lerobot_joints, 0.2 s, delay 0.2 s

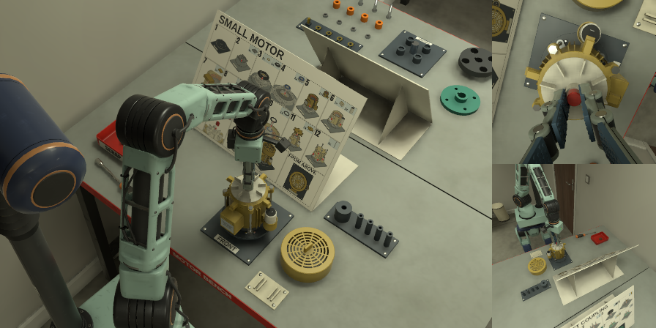R joints -39 23 -25 108 12 52 60, 463 139 204, 0 0 -100, -79 -61 0, 16. Torso joints 427. Base. Camera -235 -498 1458, 45 42 -78, 69 -72 1
{"j1.pos": -38.7, "j2.pos": 22.8, "j3.pos": -25.4, "j4.pos": 107.8, "j5.pos": 12.1, "j6.pos": 52.2, "j7.pos": 60.2, "grip.pos": 12, "t1.pos": 427.3, "forward.pos": 0.0, "left.pos": 0.0, "turn_left.pos": 0.0}

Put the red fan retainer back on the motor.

{"j1.pos": -38.7, "j2.pos": 22.8, "j3.pos": -25.3, "j4.pos": 107.6, "j5.pos": 12.1, "j6.pos": 52.3, "j7.pos": 60.3, "grip.pos": 0, "t1.pos": 427.7, "forward.pos": 0.0, "left.pos": 0.0, "turn_left.pos": 0.0}
